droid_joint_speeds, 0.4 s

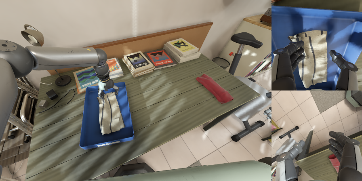R joints 119 86 -128 48 -84 7 -31, 337 -790 123, -2 0 -100, 12 99 0, 69, tips 0 -44 145, 23 42 146, 0 42 147, -23 42 147. L joints 99 16 -122 76 -62 14 -114, 632 122 57, 1 0 -100, 7 -100 0, 73, tips 0 47 145, 23 -43 146, 0 -44 147, -23 -44 147. Torso joints 679. Base. Camera 160 -11 662, 63 -6 -78, -10 -99 0

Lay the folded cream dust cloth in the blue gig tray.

[0.00, 0.00, 0.00, 0.00, 0.00, 0.01, 0.00, 0.45, 0.000, 0.000, 0.000, 0.000, 0.000, 0.000, 0.000, 0.000, 0.000, 0.000, 0.000, 0.000, -0.02, 0.05, -0.05, 0.03, 0.01, -0.04, -0.03, 0.51, 0.000, -0.013, 0.000, 0.000, 0.009, 0.000, 0.000, 0.006, 0.000, 0.000, 0.006, 0.000, 0.000, 0.000, 0.000, 0.000]
